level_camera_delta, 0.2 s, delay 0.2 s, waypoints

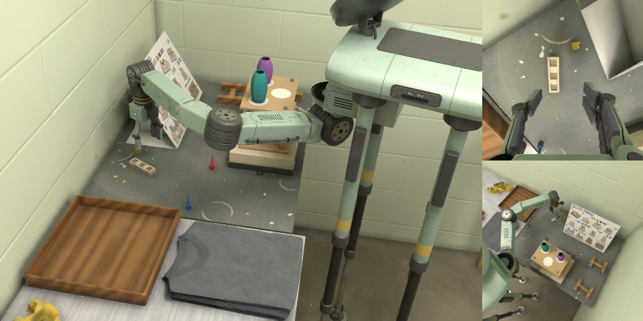R -279 1045 1543, 1 100 0, 61 -1 79, 71. Base. Camera 1158, 2 59 81, 100 -3 0

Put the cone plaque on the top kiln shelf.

R476550488500499502500 B500500500
